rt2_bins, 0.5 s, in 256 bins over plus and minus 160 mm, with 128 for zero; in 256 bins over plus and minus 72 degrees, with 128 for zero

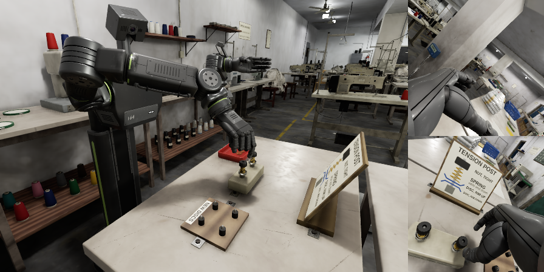R 655 -142 112, 7 13 -99, 96 -26 3, 23, tips 12 15 104, 13 64 105, 5 37 62, -8 33 53, -18 33 48. L 572 191 338, 85 -52 0, -52 -85 -2, 81, tips 13 10 103, 18 -89 104, 3 -90 105, -11 -90 102, -24 -88 86. Base. Camera 841 -642 348, -49 80 -34, 85 52 0

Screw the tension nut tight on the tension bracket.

0 112 105 150 157 116 112 183 128 128 128 128 128 128 128 128 128 128 129 130 128 127 129 128 128 128 128 128 128 0 128 128 128 128 128 128 128 128 128 128 128 128 128 128 128 128 128 128
